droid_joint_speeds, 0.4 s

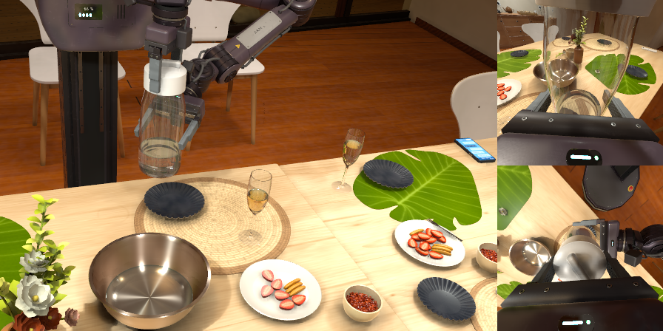R joints 137 -6 -119 78 -68 52 123, 478 65 330, 0 -1 -100, -75 66 0, 84. L joints 82 67 -119 132 15 -24 -110, 481 60 193, 71 -62 -34, -66 -75 0, 94. Torso joints 656. Camera 1494 -249 813, -75 39 -54, 39 91 13

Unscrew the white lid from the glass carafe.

[0.05, 0.01, -0.05, 0.06, 0.12, 0.02, -0.37, 0.36, 0.00, 0.00, 0.00, 0.00, 0.00, 0.00, 0.00, 0.27, 0.000]
